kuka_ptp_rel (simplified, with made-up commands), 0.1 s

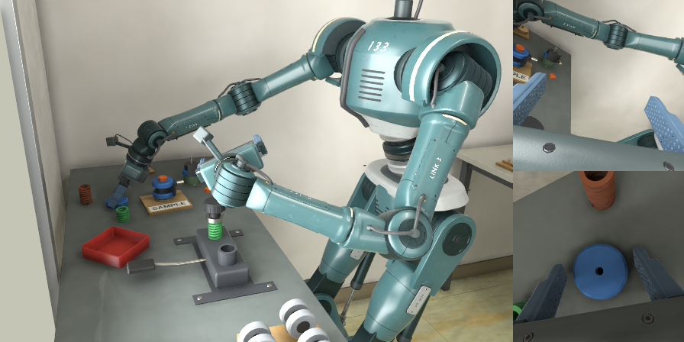R joints 56 31 -63 56 -139 54 41, 672 -309 25, 52 -11 -85, -22 -98 -1, 74. L joints 33 24 -22 88 -63 85 -45, 441 51 252, -24 -97 -7, -89 19 42, 110. Torso joints 416. Base. Camera 689 952 574, -30 -88 -36, -95 32 1

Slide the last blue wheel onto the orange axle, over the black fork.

R: PTP_REL {A1 -0.05, A2 -0.30, A3 -0.02, A4 -0.77, A5 0.06, A6 -0.48, A7 -0.30}
